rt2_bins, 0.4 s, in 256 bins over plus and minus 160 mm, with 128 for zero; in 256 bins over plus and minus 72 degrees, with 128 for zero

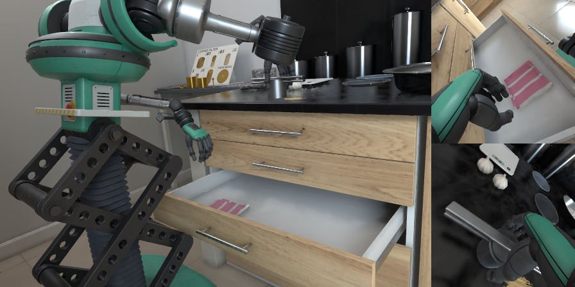R 601 -176 866, 0 1 -100, 100 -7 0, 81, tips 15 -1 124, 21 94 125, 4 96 125, -12 95 121, -28 96 107. L 379 50 621, -2 -1 -100, -1 100 -1, 24, tips 15 -27 124, 21 -66 125, 4 -67 125, -13 -67 121, -28 -69 109. Base. Camera -387 -826 955, 68 69 -24, 69 -72 -11

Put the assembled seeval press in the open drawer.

0 128 128 123 128 128 128 55 128 129 128 128 127 128 128 127 128 128 126 128 128 127 128 128 128 128 128 128 128 191 128 128 128 128 128 128 128 128 128 128 128 128 128 128 128 128 128 128
